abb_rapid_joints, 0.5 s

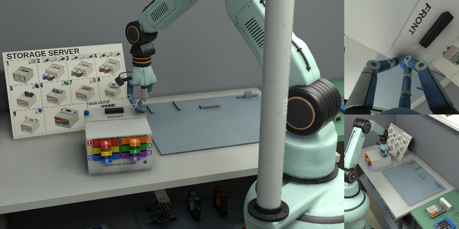R joints -9 33 93 0 50 36, 533 87 142, 0 1 -100, 89 -45 0, 9, tips 0 -13 144, 7 -5 145, 11 10 137. Torso joints 317. Base. Camera -541 931 763, 67 -61 -43, -67 -75 2
MoveAbsJ [-8.8,33.3,92.7,-0.2,49.5,35.7], vmax, fine, tool0;
g_MoveTo 8.8;
Set_thumb [0.0,-13.3,144.5];
Set_index [7.3,-5.2,144.5];
Set_middle [11.4,9.8,137.3];
Set_torso [317.4];
Set_base [0.0,0.0,0.0];

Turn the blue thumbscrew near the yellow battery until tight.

MoveAbsJ [-8.3,33.1,93.3,-0.2,49.4,100.7], vmax, fine, tool0;
g_MoveTo 0.0;
Set_thumb [0.0,-12.1,146.6];
Set_index [3.2,-0.2,145.9];
Set_middle [-3.8,3.1,145.1];
Set_base [0.1,-0.2,0.0];
